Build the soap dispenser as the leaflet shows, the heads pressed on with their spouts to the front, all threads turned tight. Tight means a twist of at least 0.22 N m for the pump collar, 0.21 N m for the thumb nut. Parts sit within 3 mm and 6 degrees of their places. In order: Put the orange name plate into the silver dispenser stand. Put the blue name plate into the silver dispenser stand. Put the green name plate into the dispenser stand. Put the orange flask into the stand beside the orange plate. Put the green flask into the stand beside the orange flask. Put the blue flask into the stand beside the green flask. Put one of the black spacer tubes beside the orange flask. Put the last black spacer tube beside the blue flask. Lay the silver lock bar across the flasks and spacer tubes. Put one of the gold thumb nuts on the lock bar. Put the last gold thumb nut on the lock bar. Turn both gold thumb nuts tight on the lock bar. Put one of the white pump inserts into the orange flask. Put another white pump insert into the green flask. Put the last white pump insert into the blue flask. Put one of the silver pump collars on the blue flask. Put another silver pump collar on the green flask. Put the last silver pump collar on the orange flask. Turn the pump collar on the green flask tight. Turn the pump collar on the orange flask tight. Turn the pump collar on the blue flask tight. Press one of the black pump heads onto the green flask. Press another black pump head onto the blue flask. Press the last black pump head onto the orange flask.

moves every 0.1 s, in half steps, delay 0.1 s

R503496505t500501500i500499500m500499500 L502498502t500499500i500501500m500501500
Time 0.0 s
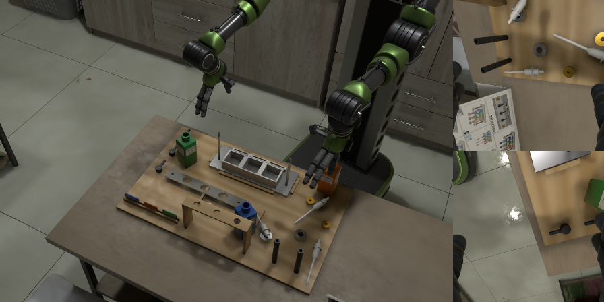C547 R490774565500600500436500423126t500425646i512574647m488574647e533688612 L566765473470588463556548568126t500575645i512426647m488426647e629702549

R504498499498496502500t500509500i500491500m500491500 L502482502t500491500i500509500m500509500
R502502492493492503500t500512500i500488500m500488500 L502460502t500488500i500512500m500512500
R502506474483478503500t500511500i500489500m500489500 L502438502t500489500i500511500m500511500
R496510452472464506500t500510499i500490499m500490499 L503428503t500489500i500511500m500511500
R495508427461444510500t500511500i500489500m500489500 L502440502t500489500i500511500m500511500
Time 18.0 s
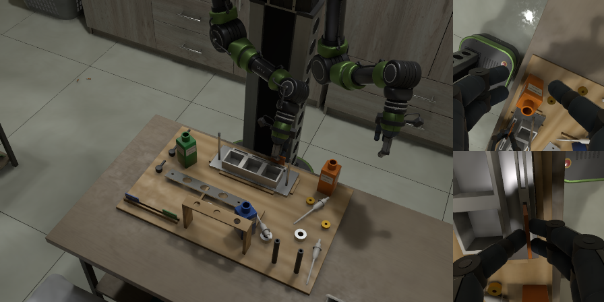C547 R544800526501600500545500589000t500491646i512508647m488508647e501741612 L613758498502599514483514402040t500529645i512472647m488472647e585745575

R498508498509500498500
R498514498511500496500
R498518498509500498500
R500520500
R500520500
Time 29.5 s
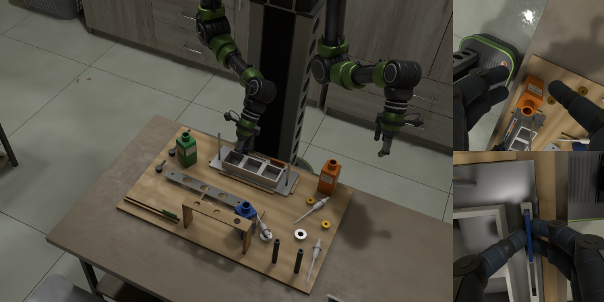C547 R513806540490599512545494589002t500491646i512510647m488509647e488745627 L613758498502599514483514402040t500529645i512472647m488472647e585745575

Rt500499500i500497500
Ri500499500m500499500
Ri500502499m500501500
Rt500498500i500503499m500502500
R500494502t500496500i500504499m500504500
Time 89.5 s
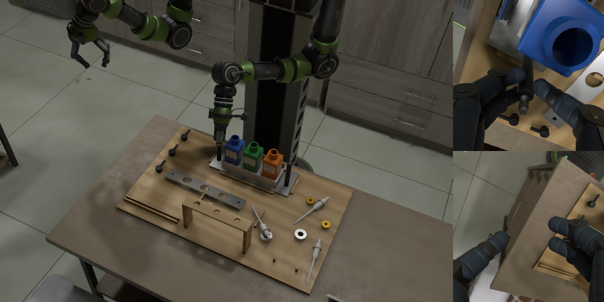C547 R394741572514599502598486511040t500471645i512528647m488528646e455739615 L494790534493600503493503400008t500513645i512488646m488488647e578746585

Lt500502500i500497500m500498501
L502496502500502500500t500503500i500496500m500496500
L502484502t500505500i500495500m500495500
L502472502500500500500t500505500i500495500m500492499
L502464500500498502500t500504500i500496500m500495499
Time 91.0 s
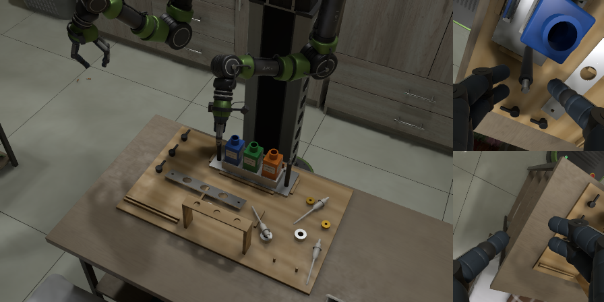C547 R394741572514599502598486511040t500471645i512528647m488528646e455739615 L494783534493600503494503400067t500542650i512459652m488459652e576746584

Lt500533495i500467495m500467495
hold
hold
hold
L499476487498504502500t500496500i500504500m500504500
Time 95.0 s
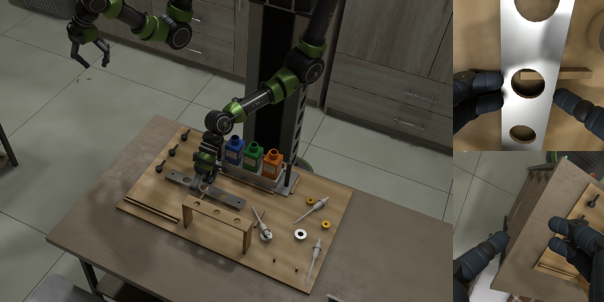C547 R394741572514599502598486511040t500471645i512528647m488528646e455739615 L481816504491599486453483413044t500531630i512470631m488470631e564744575

Lt500496498i500502499m500503499
Lt500489495i500507497m500507497
Lt500483491i500512495m500512494
L502496500t500482491i500514495m500514494
L504480501t500485494i500515495m500515494
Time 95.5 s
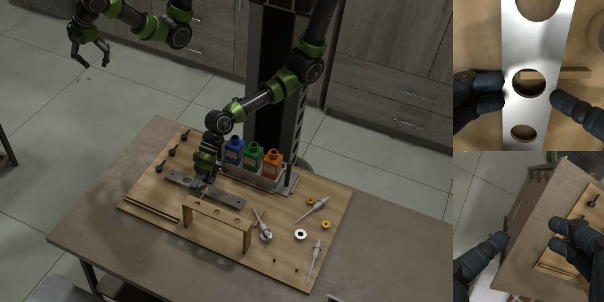C547 R394741572514599502598486511040t500471645i512528647m488528646e455739615 L480816504491599486453483413038t500527627i512471630m488472631e564744575

L506458499502500498500t500485494m500514495
L511420496505498497500t500485493i500513495
L520388494509498498500t500484492
L526368493511498496500
L530362492511500496500
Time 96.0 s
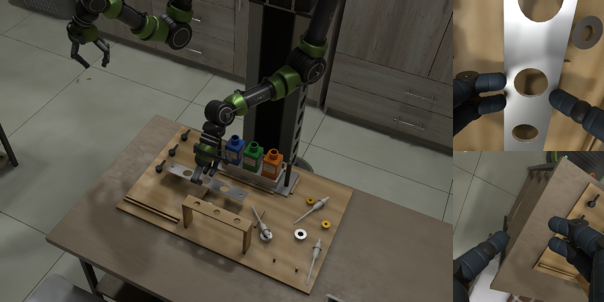C547 R394741572514599502598486511040t500471645i512528647m488528646e455739615 L483800503492599490454487412038t500527628i512472630m488472631e566744575

L535370497511500494500
L544382503509500494500
L561404521509500494500
L578426535507500495500
L599452554507498495500
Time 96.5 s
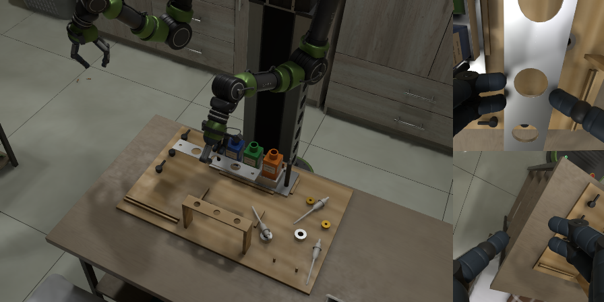C547 R394741572514599502598485511040t500471645i512528647m488528646e455739615 L495775506496600497453495412038t500527628i512472630m488472631e568745576

L611472565505498495500
L616500570506498493500
L610522567
L591536552503500495500
L568536537
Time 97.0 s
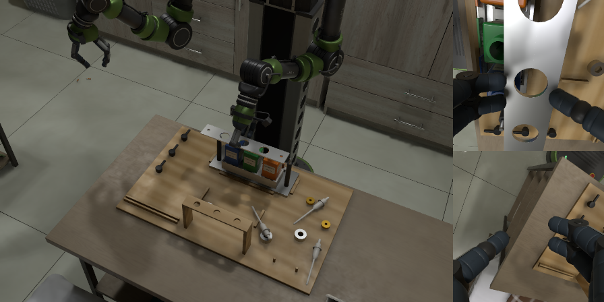C547 R394741572514599502598486511040t500471645i512528647m488528646e455739615 L517777519499600499454499411038t500527628i512472630m488472631e585746590

L539524521
L518512510
hold
hold
hold
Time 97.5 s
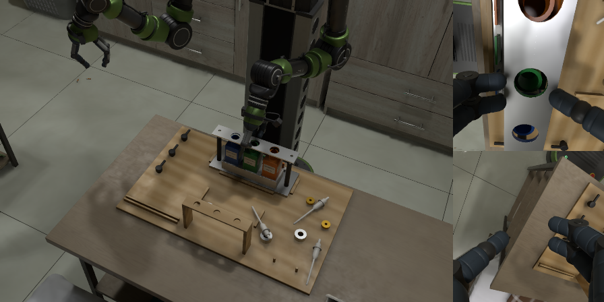C547 R394741572514599502598486511040t500471645i512528647m488528646e455739615 L521780521500600500454500411038t500527628i512472630m488472631e589745595

L499502504504500499500
L499506504508500500500
L499512504510500500500
L500518502506500499500
L502520502
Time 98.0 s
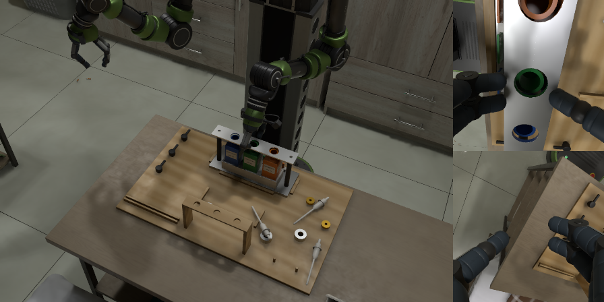C547 R394741572514599502598486511040t500471645i512528647m488528646e455739615 L520782521500600505454504411038t500527628i512472630m488472631e588745593

L502522502
L503522503
L502522502t500483491m500512495
L502516500
L502510500
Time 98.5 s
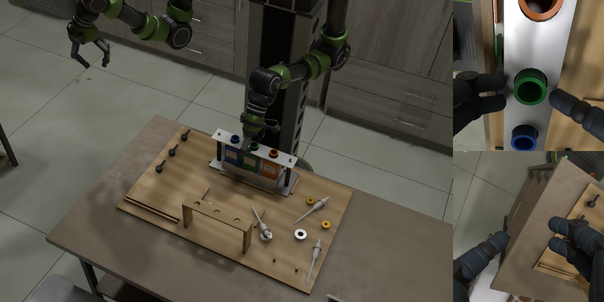C547 R394741572514599502598486511040t500471645i512528647m488528646e455739615 L520787521501600505454505411038t500527628i512472630m488472631e589745594

L502504500
hold
hold
hold
Lt500491496i500506498m500506498
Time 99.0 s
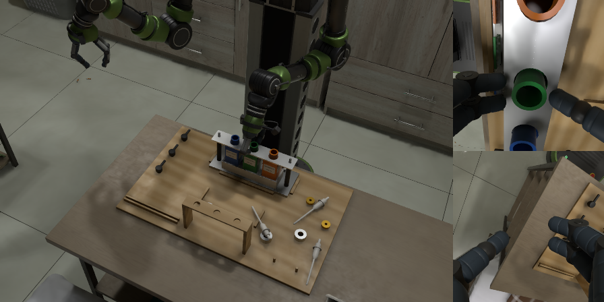C547 R394741572514599502598486511040t500471645i512528647m488528646e455739615 L520787521501600505454504411038t500527628i512472630m488472631e589745594

Lt500500499i500501500m500501500
Lt500502500i500498500m500498500
Lt500503500i500497500m500497500
L502500500t500505502i500495501m500495501
Lt500505503i500496502m500495502
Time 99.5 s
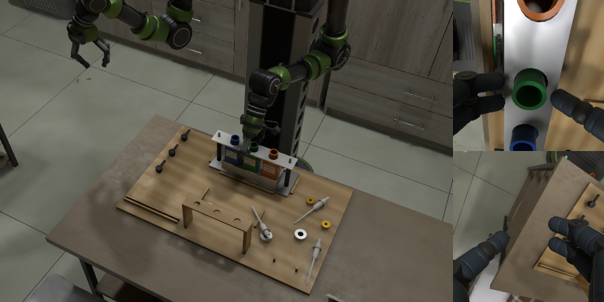C547 R394741572514599502598486511040t500471645i512528647m488528646e455739615 L520787521501600505454504411043t500530628i512470631m488470631e589745594

hold
Lt500502502
hold
hold
hold
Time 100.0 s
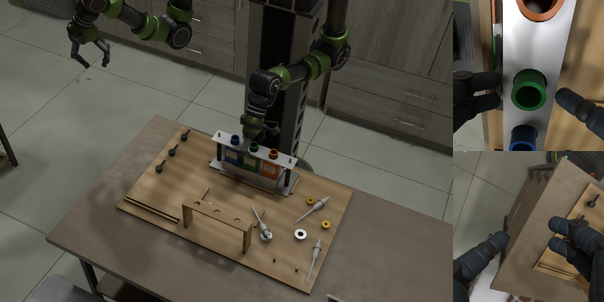C547 R394741572514599502598486511040t500471645i512528647m488528646e455739615 L520787521501600505454504411050t500534631i512467632m488466633e589745594

hold
Lt500501500
hold
L504488501500496500500
L506466501500492500500
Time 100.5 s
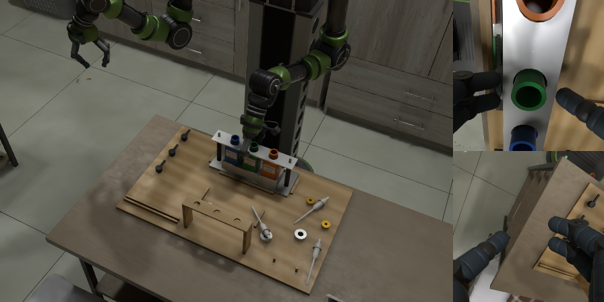C547 R394741572514599502598486511040t500471645i512528647m488528646e455739615 L520787521501600505454504411051t500534631i512467632m488466633e589745594

L521446490500482500500
L545434471500472500500
L571442448500462500500
L589462427500458500500
L597480412500456498500
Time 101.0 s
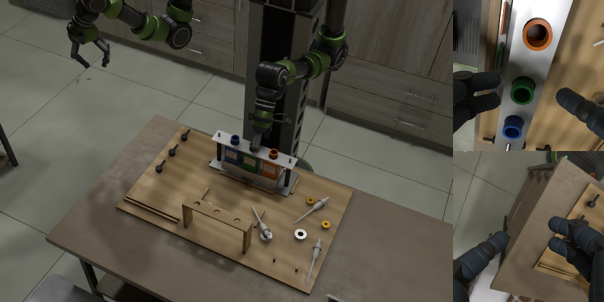C547 R394741572514599502598486511040t500471645i512528647m488528646e455739615 L530776514499600505473504404051t500534631i512467632m488466633e586745593

L600490405500456498500
L600496405498456498500
L598500406498456498500
L595512410498456498500
L590524413498456498500
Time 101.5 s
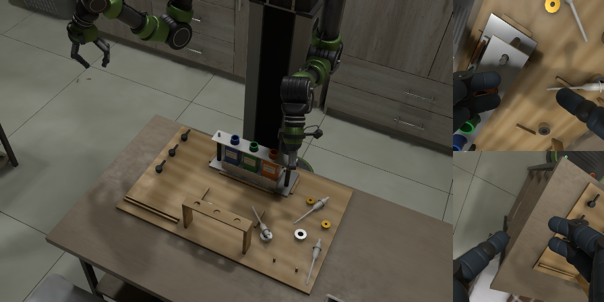C547 R394741572514599502598486511040t500471645i512528647m488528646e455739615 L552776492498600505509505401051t500535631i512467632m488466633e580746585

L585540420498456498500
L578558425500456498500
L572574432500456498500
L567590437498456498500
L561600444498458498500
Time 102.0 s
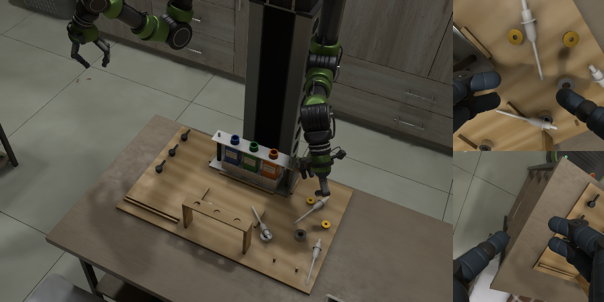C547 R394741572514599502598486511040t500471645i512528647m488528646e455739615 L567788477497600505537505407051t500535631i512467632m488466633e578745575

L556604447498458498500
L546590457498462498500
L534568466498470498500
L521542480498480498500
hold
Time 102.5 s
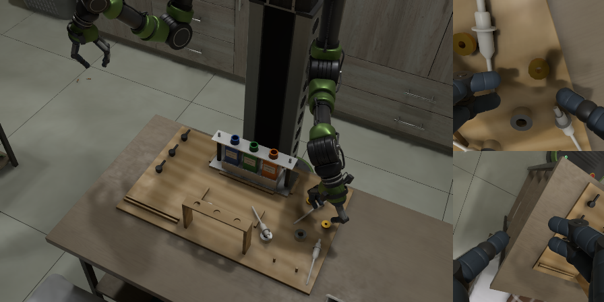C547 R394741571514599502598486511040t500471645i512528647m488528646e455739615 L576806468498600504560505420051t500535631i512467632m488466633e578744566

L504506499
hold
hold
hold
R502498502
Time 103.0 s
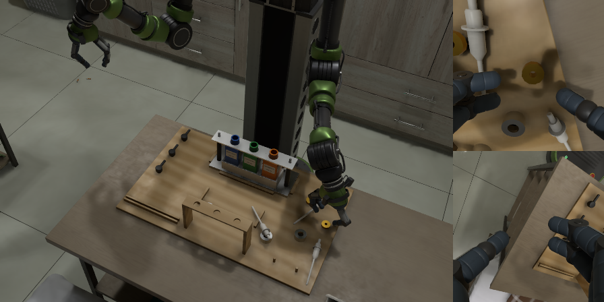C547 R394741572514599502598486511040t500471645i512528647m488528646e455739615 L576806468498600504561504421051t500535631i512467632m488466633e578744565

R502490502e498492498 L502490500e500492498
R502476502e498476498 L502474502e500478498
R502456502e498460498 L502456502e500460498
R502440502e495446495 L500440502e500450498
R502434502e493442494 L500436502e500446498
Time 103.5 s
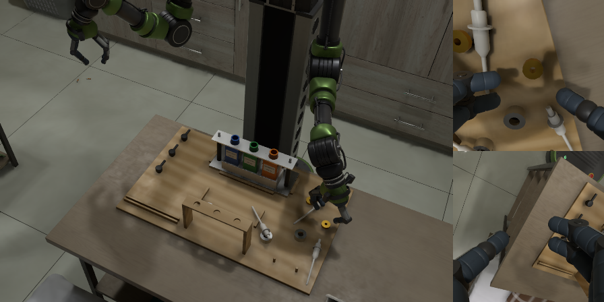C547 R394735572514599502598486511040t500471645i512528647m488528646e454733614 L576800468498600504561504421051t500535631i512467632m488466633e578739566

R502436502e495444495 L500436500e500446498
R502444502e498446498 L502444500e500446498
R502448502e500446498 L502446500e500446498
R502448502e500446500 L502448502e500446498
R502448502e500446500 L502446502e500446498
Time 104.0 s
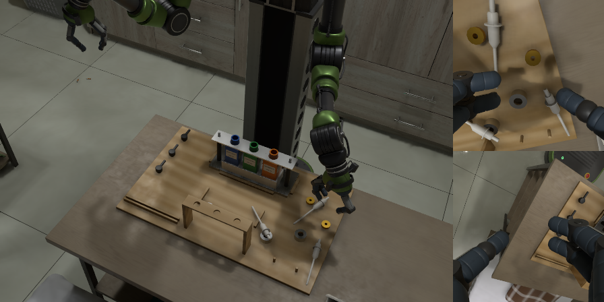C547 R394721572514599502598486511040t500471645i512528647m488528646e454722614 L576787468498600504561504421051t500535631i512467632m488466633e578727566

R502452502e502448500 L502452502e500446498
R502464502e505454503 L502464502e500450498
hold
hold
hold
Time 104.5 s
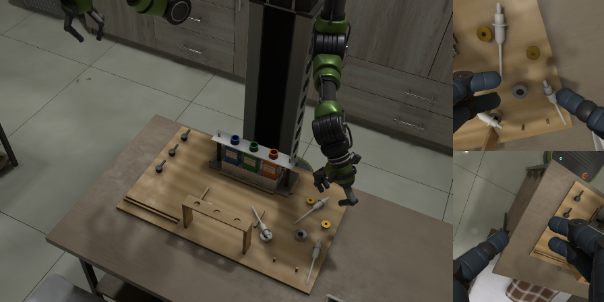C547 R394716572514599502598486511040t500471645i512528647m488528646e455714615 L576782468498600504561504421051t500535631i512467632m488466633e578719565

hold
hold
hold
Lt500501501i500499501
Lt500508507i500493506m500493506
